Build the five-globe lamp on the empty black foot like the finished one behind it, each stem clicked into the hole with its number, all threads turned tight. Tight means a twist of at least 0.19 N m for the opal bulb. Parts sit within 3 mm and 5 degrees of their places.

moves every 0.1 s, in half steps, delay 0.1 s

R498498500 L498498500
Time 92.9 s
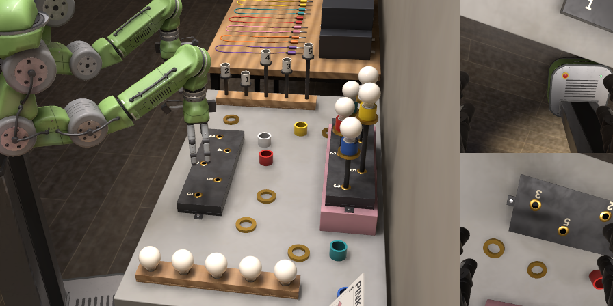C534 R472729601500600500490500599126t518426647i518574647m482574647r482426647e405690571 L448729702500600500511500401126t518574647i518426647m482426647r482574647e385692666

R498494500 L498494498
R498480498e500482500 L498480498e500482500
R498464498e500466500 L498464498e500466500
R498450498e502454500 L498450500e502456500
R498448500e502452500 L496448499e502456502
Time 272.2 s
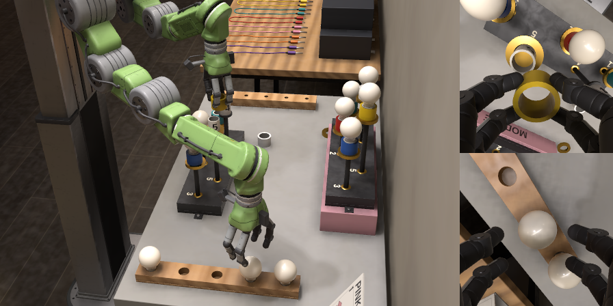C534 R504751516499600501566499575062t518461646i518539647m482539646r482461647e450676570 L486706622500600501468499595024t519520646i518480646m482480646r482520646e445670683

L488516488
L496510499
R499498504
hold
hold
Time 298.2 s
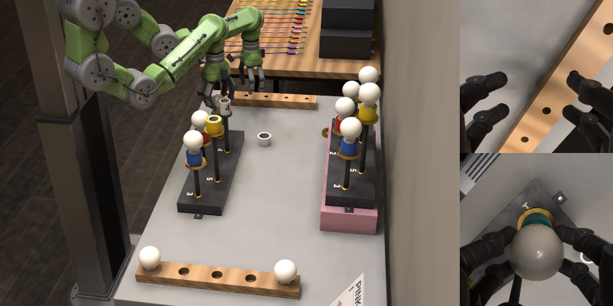C534 R483739679500600500583500556035t519474646i518525646m482526646r482474646e428699630 L513756737500600500468500595057t519537646i518463646m482463646r482537646e440700713

R496496497500534500500
R496496499500522500500
R498496500500514500500
hold
hold
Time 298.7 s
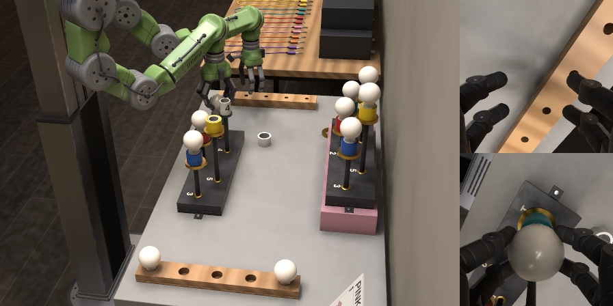C534 R483739679500600500592500539035t519474646i518524646m482526646r482475646e428700630 L513756737500600500468500595057t519537646i518463646m482463646r482537646e440700713

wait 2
Rt500506499i500492498m500490498r500509498
Rt500502499i500497499m500497499r500503499
Rt500499500i500501500m500501500r500499500
R496494497t500499500i500501500m500501500r500499500
R496476497t500498500i500502500m500502500r500499500
R498456498t500498500i500502500m500502500r500499500
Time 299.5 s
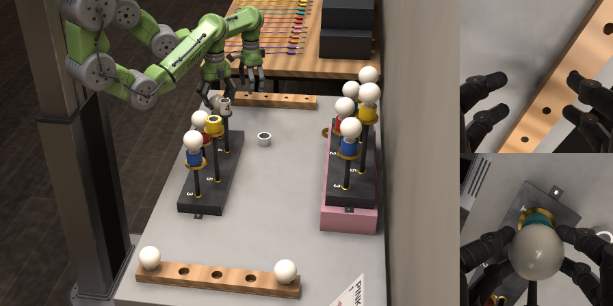C534 R483738679499600500593501537040t519472646i518528647m482529647r482472647e429700630 L513756737500600500468500595057t519537646i518463646m482463646r482537646e440700713

R501444496t500494500i500505499m500505500r500495499
R502446488t500490500i500511500m500510500r500489500
R516438468
R529432448500500500500
R538438429
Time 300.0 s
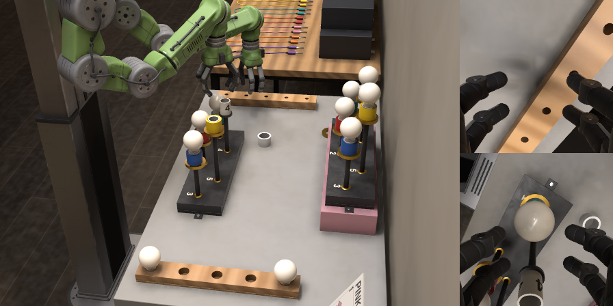C534 R486723675500600500593500536059t519462646i518537647m482537647r482463647e430690630 L513756738500600500468500595057t519537646i518463646m482463646r482537646e440700713

R543446416
R542458408
R541470402
R538482397
R534490394
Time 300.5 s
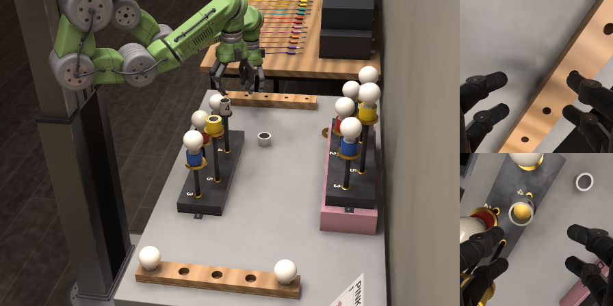C534 R498711651499600501593500536061t519461646i518538647m482539647r482461647e432677623 L513756737500600500468500595057t519537646i518463646m482463646r482537646e440700713

R528496393
R522502392
R519508390
R515512389
R513516391
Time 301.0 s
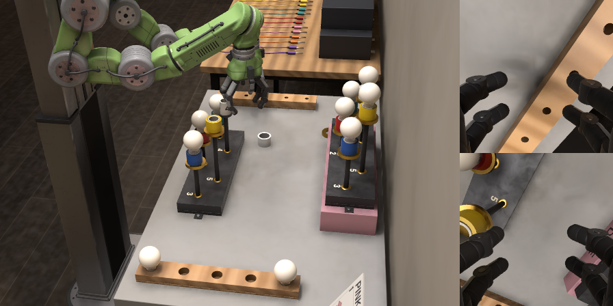C534 R505712621500600501593500536061t519461646i518538647m482539647r482461647e433676615 L513756737500600500468500595057t519537646i518463646m482463646r482537646e440700713

R509518390
R504520391
R502522393
R498524392e507506471 Le502502500
R496526394e509504469
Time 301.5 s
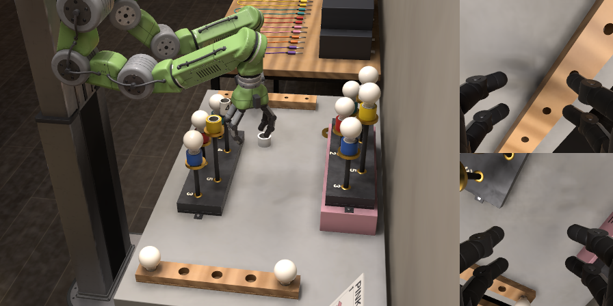C534 R508718592499600501593500536061t519461646i518538647m482539647r482461647e436678607 L513756737500600500468500595057t519537646i518463646m482463646r482537646e440700713

R492528393e512508467
R490528393e510508465
R488530392
R486530394
R483532396
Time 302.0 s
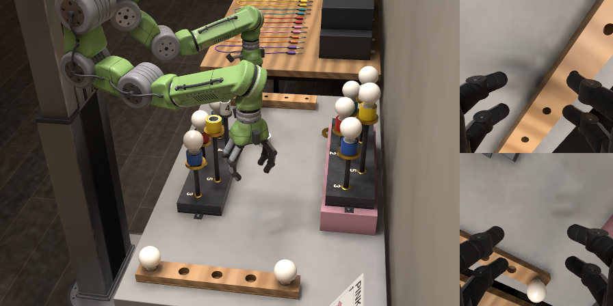C534 R505726562499600501593500536061t519461646i518538647m482539647r482461647e438680597 L513756737500600500468500595057t519537646i518463646m482463646r482537646e440701713

R481534397
R479534397
R477534399
R476532405
R474530412
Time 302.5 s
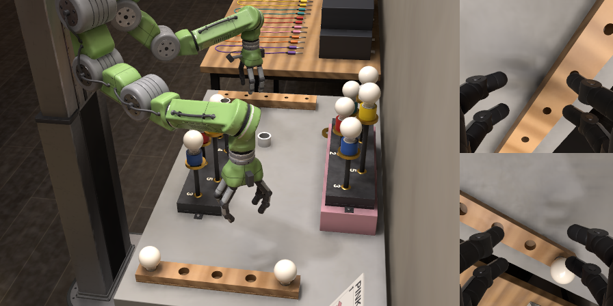C534 R500735534499600501593500536061t519461646i518538647m482539647r482461647e442681584 L513756737500600500468500595057t519537646i518463646m482463646r482537646e440701713

R479524432
R485516455
R492508478
hold
hold
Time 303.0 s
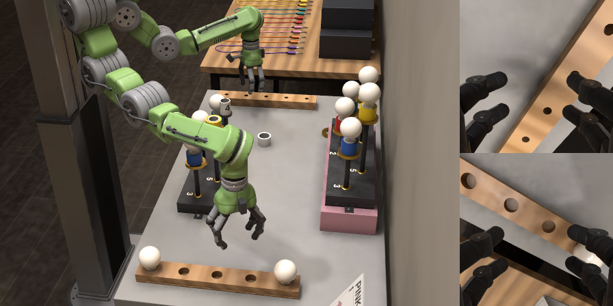C534 R496741520499600501593500536061t519461646i518538647m482539647r482461647e443681575 L513756737500600500468500595057t519537646i518463646m482463646r482537646e440701713

hold
hold
hold
R499498504
hold
R499498504
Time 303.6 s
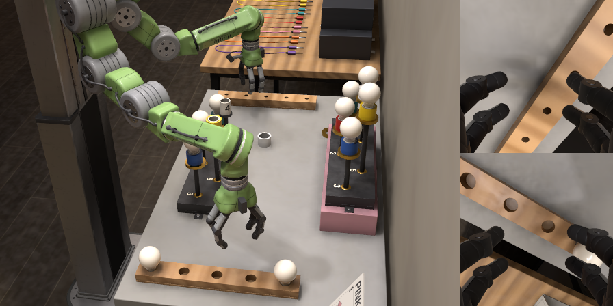C534 R496740521500600500593500536061t519461646i518538647m482539647r482461647e443682576 L513756737500600500468500595057t519537646i518463646m482463646r482537646e440701713

hold
hold
hold
B503502500
B513506501
B526511501
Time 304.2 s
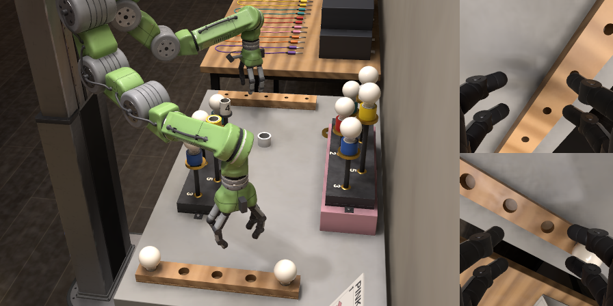C534 R497740521500600500593500536061t519461646i518538647m482539647r482461647e443682576 L513755737500600500468500595057t519537646i518463646m482463646r482537646e441701713

B536515502
B541518502
B540518502
B533515502
B521509501
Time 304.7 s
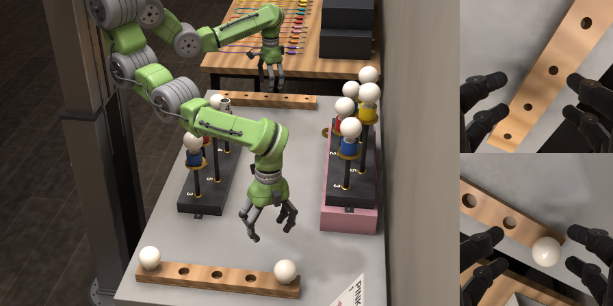C534 R518741526499600500593501537061t519461646i518538647m482539647r482461647e463682581 L533756742499600500468500595057t519537646i518463646m482463646r482537646e460701718

B508503500
hold
hold
hold
hold
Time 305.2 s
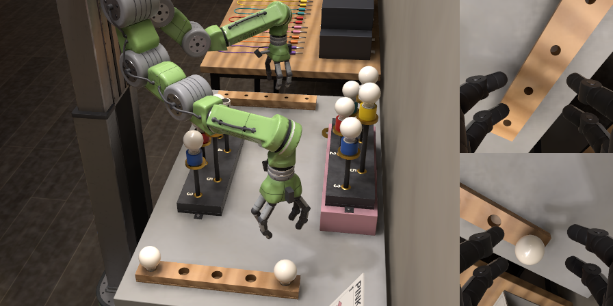C534 R522740527500600500593500537061t519461646i518538647m482539647r482461647e469682582 L537755744500600500467500595057t519537646i518463646m482463646r482537646e465701719

hold
hold
hold
hold
hold
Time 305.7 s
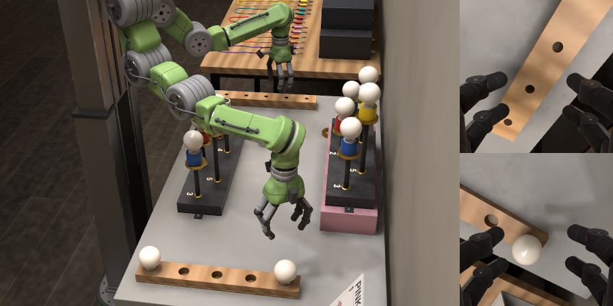C534 R524741527499600500593501537061t519461646i518538647m482539647r482461647e469682582 L539756744499600500467500595057t519537646i518463646m482463646r482537646e465701719

R500512478500494498500 L511500486500510500500t500503500i500497500m500497500r500503500
R506528454500488498500 L530502469498522500500
R506542440500484500500 L547506449498542498500
R502550440498482500500 L556510434500560498500
R497548459498488500500 L558512425500576500500
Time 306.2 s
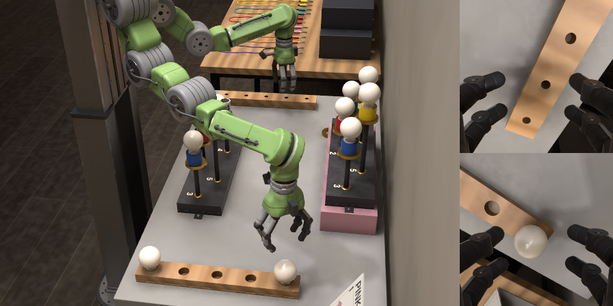C534 R524746519500600501590500544061t519461646i518538647m482539647r482461647e472680575 L544756737500600500484500599062t519539646i518461646m482461646r482539646e469701719

R495536481 L554514420500588500500
R495518495 L552518420498596498500
L552522420498600498500
R497498504 L552524420498600500500
L554526420498598500500
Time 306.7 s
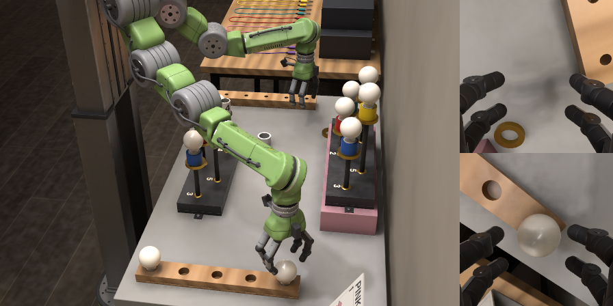C534 R524754513500600500588500548061t519461646i518538647m482539647r482461647e474680571 L559761715500600500563500578063t519540646i518461646m482461646r482539646e482701715

L554526422498590498500
L553528426498580498500
L545526437498562498500
L537522451498544498500
L523518470498526498500
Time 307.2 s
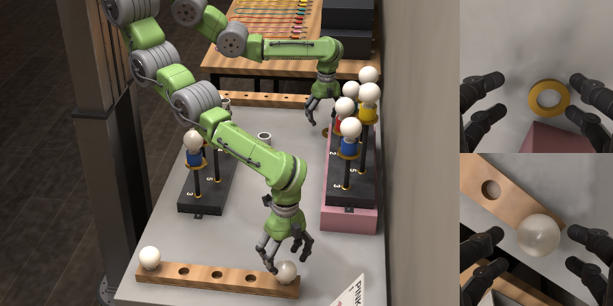C534 R524754513500600500588500548061t519461646i518538647m482539647r482461647e474680571 L574769694499600500599501511063t519540646i518461646m482461646r482539646e498697707

L510516488498512498500
L500510498
L500502502500500498500
hold
hold
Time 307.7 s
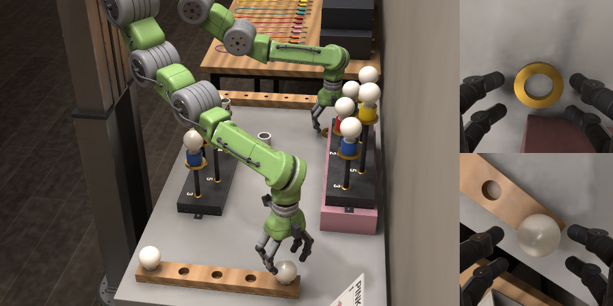C534 R524754513500600500588500548061t519461646i518538647m482539647r482461647e474680571 L577773690500600500600500498063t519540646i518461646m482461646r482539646e503695705

hold
hold
L499498504
L499500506
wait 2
L500498502
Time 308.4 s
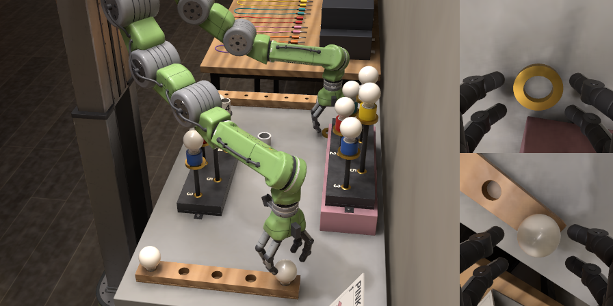C534 R524754513500600500588500548061t519461646i518538647m482539647r482461647e474680571 L578773690500600500600500498063t519540646i518461646m482461646r482539646e503695705

hold
Re503486496 L500502502e511478498
L500508500e513476498
L502514500e513486498
L498520502e511498498
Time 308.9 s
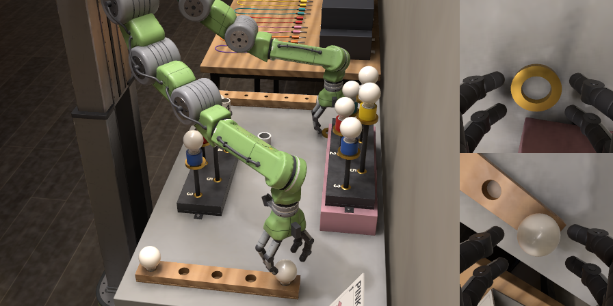C534 R524754513500600500588500548061t519461646i518538647m482539647r482461647e474678571 L578774690500600500600500498063t519540646i518461646m482461646r482539646e504692705

L498518502e508496499
L500512502e508496499
L500506502e506496499
Li500500501r500501501e504498499
Lm500501501
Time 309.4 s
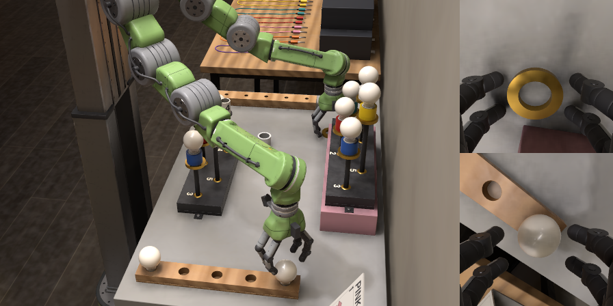C534 R524754513500600500588500548061t519461646i518538647m482539647r482461647e474679571 L578777690500600500600500498064t519540646i518460646m482460646r482539646e506692704

hold
Li500501501r500502501
Lt500495500i500505500m500505500r500495500
Lt500490500i500511500m500511500r500490500
Lt500488501i500512500m500512500r500488500
Lt500489500i500512500m500512500r500488500
Lt500495500i500511500m500505500r500495500
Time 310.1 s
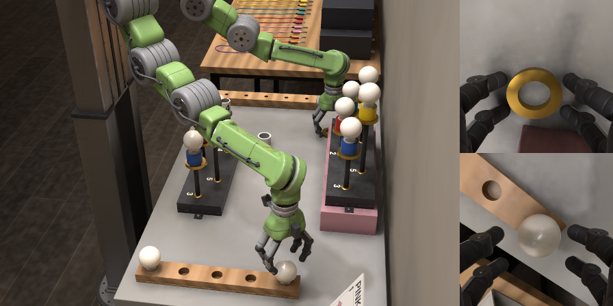C534 R524754513500600500588500548061t519461646i518538647m482539647r482461647e474679571 L579777690500600500600500498050t519531646i518465647m482466647r482532647e506691704

Lt500499500i500502500m500503500r500498500
Lt499495498i500508498m500509498r500493498
Lt499490497i500513496m500515496r500487496
Lt500489497i500516496m500517496r500484496
hold
Lr500486497
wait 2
